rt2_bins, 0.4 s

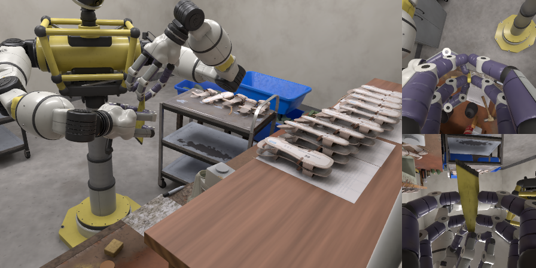R 681 159 415, -72 63 -31, -66 -75 0, 34, tips 29 -30 210, 29 30 210, -29 28 210, -29 -22 210. L 643 157 514, -11 -51 -85, -69 65 -30, 0, tips 29 9 234, 29 -13 235, -29 -15 235, -29 16 235. Camera 1826 -15 952, -83 31 -46, 31 95 7

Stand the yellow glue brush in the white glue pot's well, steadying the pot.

0 128 128 128 128 128 128 230 128 128 128 128 128 128 128 128 128 128 128 128 128 128 128 128 128 128 255 128 129 128 128 128 128 128 128 128 128 128 128
